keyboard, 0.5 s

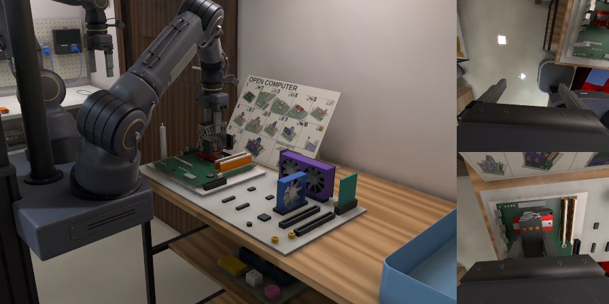R -51 415 1363, 0 100 0, 65 0 -76, 36. L -424 243 1453, 0 100 0, 67 0 -74, 110. Base. Camera 1315, 0 34 94, 100 0 0

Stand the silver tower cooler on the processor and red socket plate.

R> f2 z12
